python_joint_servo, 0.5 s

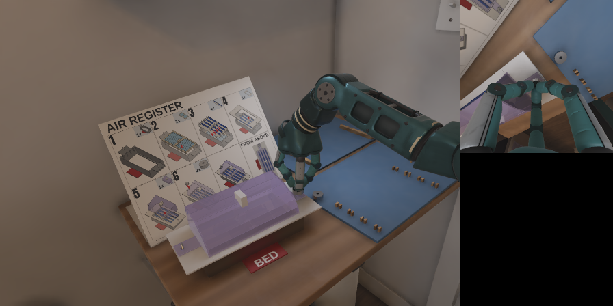R joints -13 -11 116 15 -66 162, 365 97 82, 0 5 -100, -86 -50 -3, 2, tips 0 -14 150, 7 4 149, -4 3 149. Torso joints 803. Base. Camera -157 422 525, 83 -27 -49, -37 -92 -12
arm.servo_j([-0.219, -0.198, 2.029, 0.258, -1.148, 2.828])
arm.gripper.move(0.002)
arm.move_thumb(0.000, -0.014, 0.150)
arm.move_index(0.007, 0.004, 0.149)
arm.move_middle(-0.004, 0.003, 0.149)
torso.move(0.803)
base.move(0.000, 0.000, 0.000)

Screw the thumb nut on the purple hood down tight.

arm.servo_j([-0.220, -0.203, 2.026, 0.259, -1.145, 2.828])
arm.gripper.move(0.023)
arm.move_thumb(0.000, 0.012, 0.134)
arm.move_index(-0.019, -0.011, 0.123)
arm.move_middle(0.023, -0.013, 0.123)
